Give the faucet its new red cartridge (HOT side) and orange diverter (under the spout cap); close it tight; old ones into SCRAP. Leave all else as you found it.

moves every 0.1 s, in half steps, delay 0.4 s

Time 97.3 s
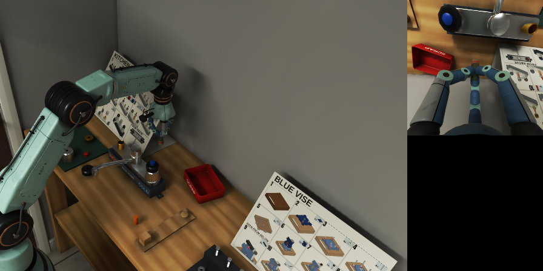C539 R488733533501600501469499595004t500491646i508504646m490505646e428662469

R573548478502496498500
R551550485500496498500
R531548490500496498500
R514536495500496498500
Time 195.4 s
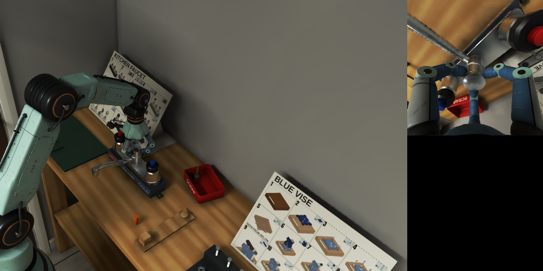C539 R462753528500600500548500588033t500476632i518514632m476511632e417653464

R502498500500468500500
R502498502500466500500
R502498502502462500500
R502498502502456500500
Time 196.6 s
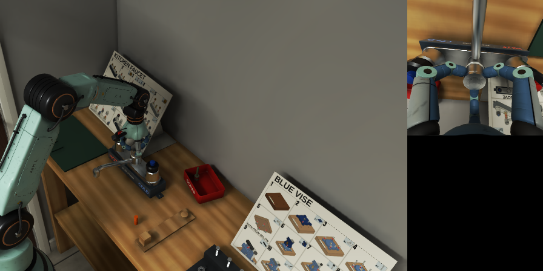C539 R462753528500600500463500593033t500476632i519513632m477511632e417653464

R500498504500402502500
R500498504500400500500
R498498504500400500500
R498498504500402502500
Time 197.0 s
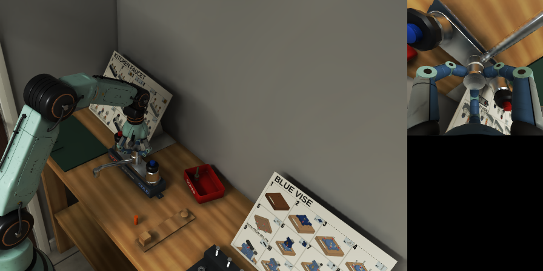C539 R463753528500600500411500545033t500476632i519513632m477511632e417653464

R498498504500408502500
R498498504500442500500
Ri475480474
R496498504500496500500
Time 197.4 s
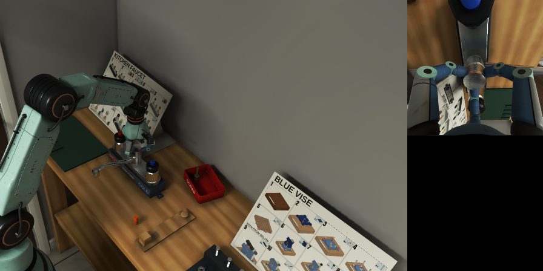C539 R463752528500600500404500472033t500476632i520513633m477512632e417653464

hold
Rt500518489i478485482m524489483
Rt500506496i491493495m509496495
R498498502t500499500i500501500m499500500
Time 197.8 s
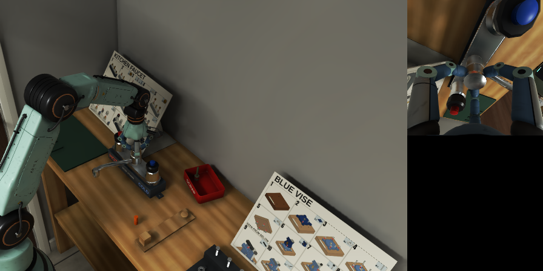C539 R463752528500600500424500434033t500476632i520513633m478512632e417653464

Rt500497500i502502500m497501500
Rt500495500i503503500m495502500
R498500502t500494500i505503499m494503500
Rt500496500i505503499m497502500
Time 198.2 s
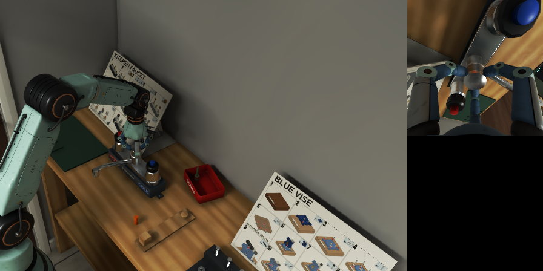C539 R463752528500600500425500434033t500476633i520512633m478512632e417653464

Ri503501499m499501500
R500500500500508500500m501500500
R500500500502546500500i500499500
R500500500502586500500
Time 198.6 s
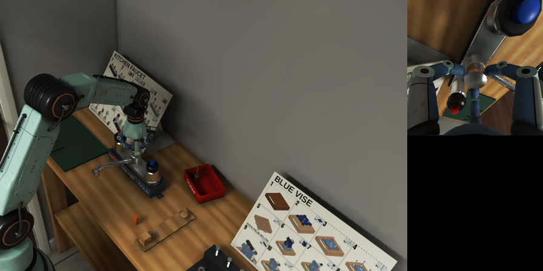C539 R463752528500600500425500434043t500470633i524515633m474514632e417653464

R500500498500606500500
R500500500500608500500
R500500500500610500500
R500500500500608500500
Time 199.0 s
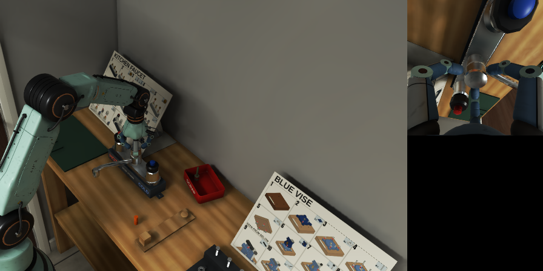C539 R463752528500600500416500446047t500468633i527516632m473515632e417653464

R500500500500610500500
R500500500500610500500
R500500500500608500500
R502500500500608500500
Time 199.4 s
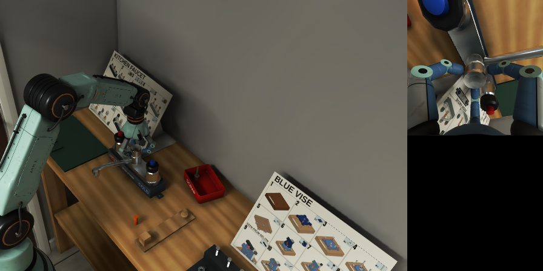C539 R463752528500600500403500524047t500469633i527516632m473515632e417653464

R502500500500610500500
R500500500500612500500
R500500500500608500500
R500500500500608500500
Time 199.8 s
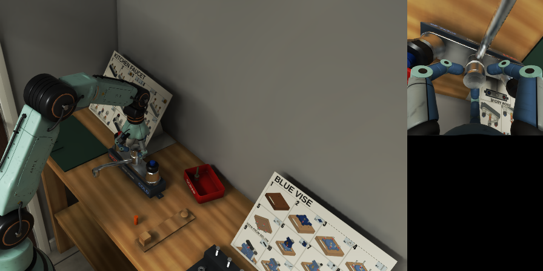C539 R463752528500600500452500588047t500469633i527516632m473515632e417653464

R500500500500610500500
R500500500500608500500
R500500500500610500500
R500500500500610500500
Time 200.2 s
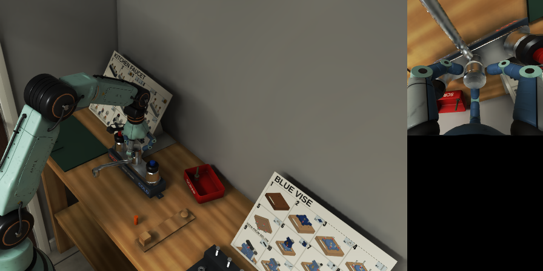C539 R463752528500600500533500594047t500469633i527516632m473515632e417653464

R500500498500608498500
R500500498500610498500
R500500500500610500500
R500500500500610500500
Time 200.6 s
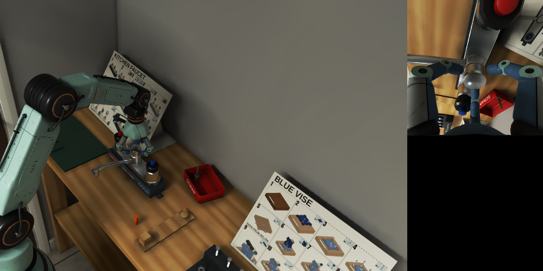C539 R463752528500600500592500539047t500469633i527516632m473515632e417653464

R500500500500608500500
R500500500500610498500
R500500500500610498500
R500500500500610500500
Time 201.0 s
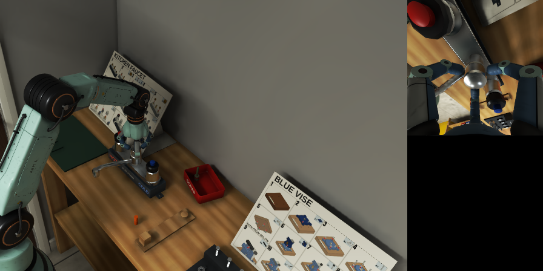C539 R463752528500600500591500458047t500469633i527516632m473515632e417653464

R500500500500608500500
R500500500500602498500
R500500500500564498500
R500500500500522500500
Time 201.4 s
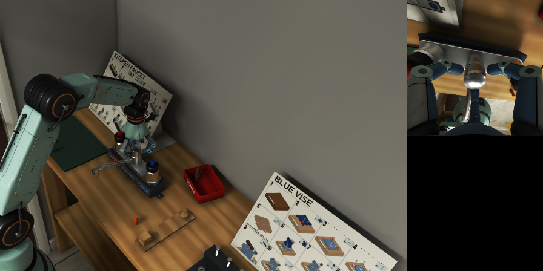C539 R463752528500600500531500405047t500469633i527516632m473515632e417653464

hold
R500500500500500500500
hold
Rt500504500i496498500m504498500
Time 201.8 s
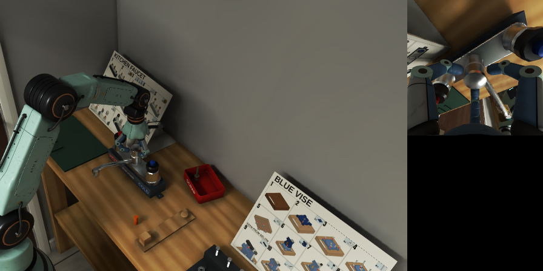C539 R463752528500600500464500407047t500469633i527516632m473515632e417653464

hold
Ri496498500m504498500
Rt500506500i496498500m504498500
Ri496498500m504498500
Rt500499500i500499500m501500500
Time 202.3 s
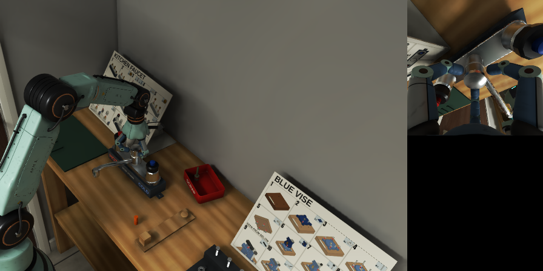C539 R463752528500600500463500407043t500470633i526515632m475514632e417653464

Rt500502498i495497497m505497497
Rt500507496i490494494m510494494
R500500500500492500500t500510494i486492491m514492491
R500500500500454500500t500508496i489494494m511493494
R500498500500414500500t500506497i492495495m509495495
